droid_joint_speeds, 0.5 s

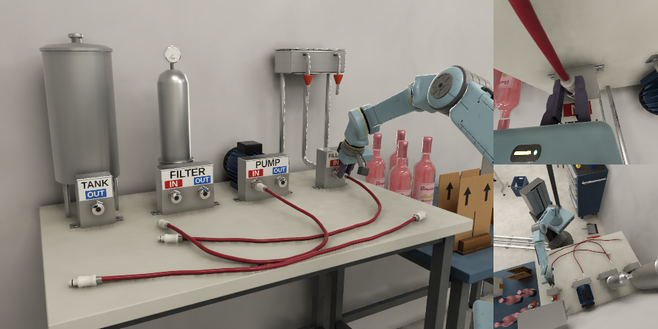R joints 62 59 25 59 -35 47 -14, 544 -576 58, 34 -26 -90, 61 79 0, 17. Torso joints 500. Base. Camera 251 692 392, 43 -87 -23, -90 -44 0

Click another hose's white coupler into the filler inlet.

[0.00, 0.00, 0.01, -0.01, 0.00, 0.01, -0.01, 0.50, 0.000, 0.000, 0.000, 0.000]
